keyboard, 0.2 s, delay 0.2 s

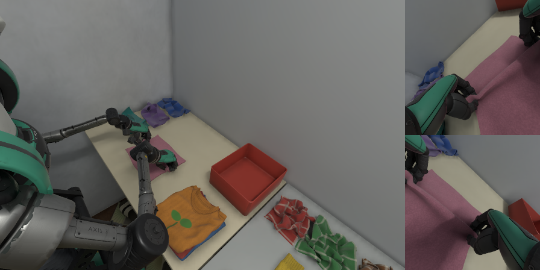R -118 692 592, 2 100 2, 67 -3 74, 4, tips 17 42 121, 21 61 124, 4 61 124, -13 57 122, -27 59 109. L -254 691 750, 2 100 1, -82 2 -58, 3, tips 16 -41 122, 21 -60 124, 4 -59 124, -13 -57 122, -27 -59 109. Base. Camera 707, 5 63 77, 100 -8 0

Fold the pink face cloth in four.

R> r1 x4 index 1 -1 0 L> r1 x3 little 0 2 0
